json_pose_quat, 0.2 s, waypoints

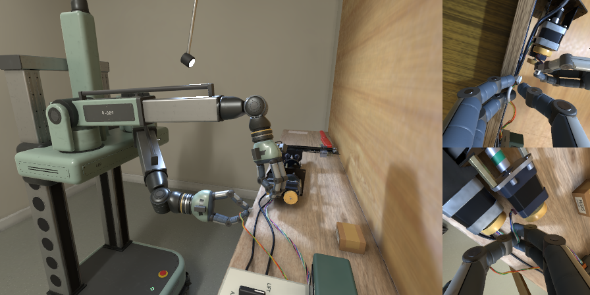R 759 -213 918, 28 -22 -93, 77 -53 35, 0, tips 0 -2 144, 12 1 146, -12 2 145. L 680 -242 868, 99 12 -2, -1 22 97, 2, tips 0 10 145, 12 -10 146, -12 -7 147. Camera 813 -854 1224, -30 92 -27, 95 31 0
{"right": {"position": [0.759, -0.213, 0.918], "rotation": [0.166, 0.870, 0.458, 0.072], "gripper": 0.000, "thumb": [0.000, -0.002, 0.144], "index": [0.012, 0.001, 0.146], "middle": [-0.012, 0.002, 0.145]}, "left": {"position": [0.680, -0.242, 0.868], "rotation": [0.521, 0.411, 0.583, 0.468], "gripper": 0.002, "thumb": [0.000, 0.010, 0.145], "index": [0.012, -0.010, 0.146], "middle": [-0.012, -0.007, 0.147]}}

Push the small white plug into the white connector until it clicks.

{"right": {"position": [0.758, -0.213, 0.918], "thumb": [0.000, 0.005, 0.141], "index": [0.012, -0.007, 0.142], "middle": [-0.012, -0.005, 0.142]}, "left": {"position": [0.680, -0.243, 0.865], "rotation": [0.527, 0.407, 0.582, 0.466], "gripper": 0.000, "thumb": [0.000, 0.006, 0.145], "index": [0.012, -0.006, 0.146], "middle": [-0.012, -0.001, 0.146]}}
